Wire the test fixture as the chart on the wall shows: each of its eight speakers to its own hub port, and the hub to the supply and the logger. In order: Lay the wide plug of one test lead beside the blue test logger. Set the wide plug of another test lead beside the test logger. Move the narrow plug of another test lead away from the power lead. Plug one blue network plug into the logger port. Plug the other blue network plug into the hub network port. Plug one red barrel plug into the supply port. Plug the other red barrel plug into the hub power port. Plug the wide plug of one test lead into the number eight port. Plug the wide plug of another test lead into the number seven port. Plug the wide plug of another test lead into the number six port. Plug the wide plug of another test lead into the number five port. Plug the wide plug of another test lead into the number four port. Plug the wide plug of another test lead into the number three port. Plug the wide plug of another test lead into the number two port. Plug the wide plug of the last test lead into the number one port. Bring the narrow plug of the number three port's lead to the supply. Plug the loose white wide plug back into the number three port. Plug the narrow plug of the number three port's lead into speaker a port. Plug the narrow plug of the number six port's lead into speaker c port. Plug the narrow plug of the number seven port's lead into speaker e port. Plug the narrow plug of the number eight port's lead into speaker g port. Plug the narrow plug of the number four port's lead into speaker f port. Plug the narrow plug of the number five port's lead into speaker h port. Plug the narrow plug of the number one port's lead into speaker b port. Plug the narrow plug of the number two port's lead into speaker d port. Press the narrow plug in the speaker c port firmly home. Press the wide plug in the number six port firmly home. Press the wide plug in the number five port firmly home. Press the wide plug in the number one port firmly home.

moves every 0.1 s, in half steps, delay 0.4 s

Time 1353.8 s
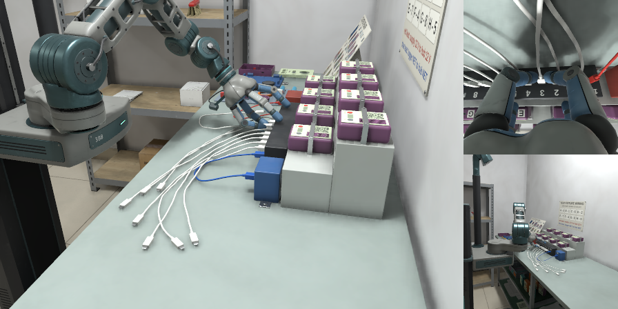C526 R526606524567572480570449550081t500481657i521500656m500581658r413500658e448512504

hold
hold
R505498498m500502500
R506498496
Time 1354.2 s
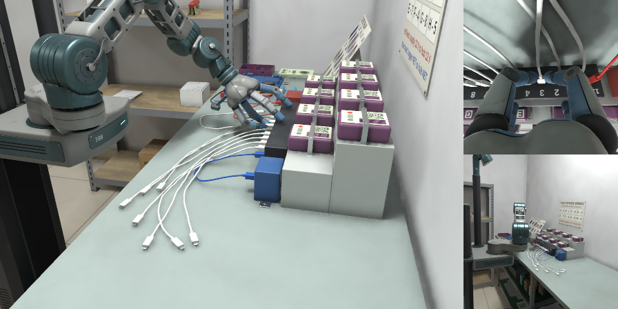C526 R527606524567572480570450551081t500481657i521500656m500581658r413500658e448512504

R509498496
R512498495
R514498494
hold
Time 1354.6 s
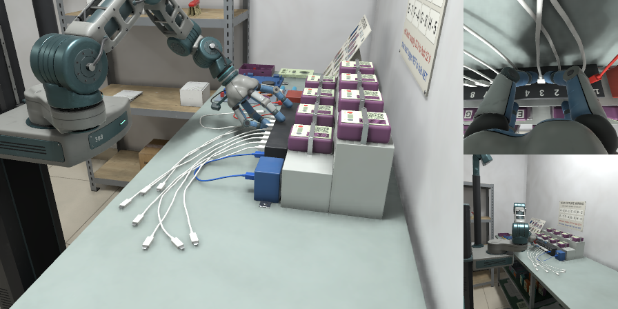C526 R528606524566572480570450551082t500480657i521500656m500582658r413500658e448512504

hold
hold
R509498496t500508497i487500494
R506498496
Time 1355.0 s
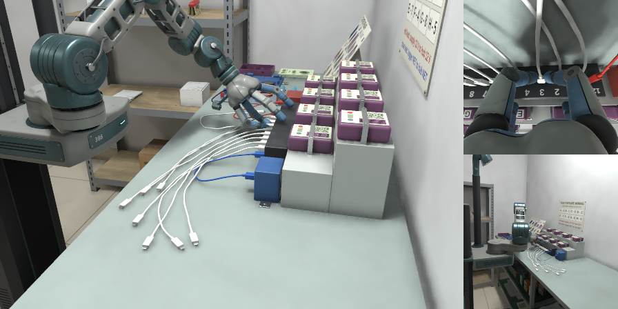C526 R528606524566572480570450551084t500480657i521500656m500583658r413500658e449512504

R504500497
R501500498
R500500500
hold
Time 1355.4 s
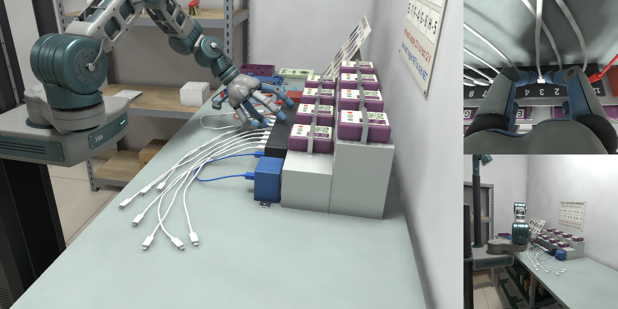C526 R528606524566572480570450551084t500480657i521500656m500583658r413500658e449512504

hold
Rt500496499i503500500
hold
hold
Rt500496500i503500500
